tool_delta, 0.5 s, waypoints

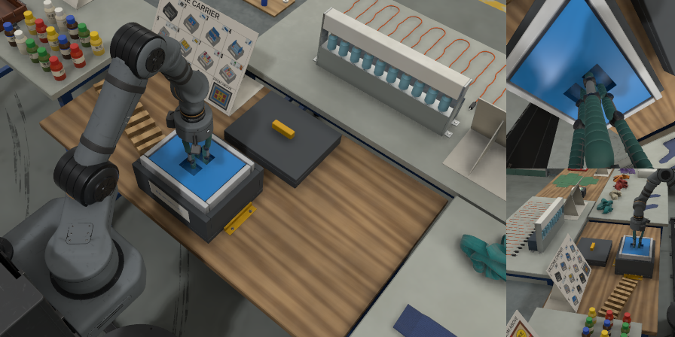R -138 1201 903, 0 100 0, 65 0 76, 26. Base. Camera 1345, 1 81 59, 100 -2 0

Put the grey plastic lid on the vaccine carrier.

R499500484500500500515 B500500500
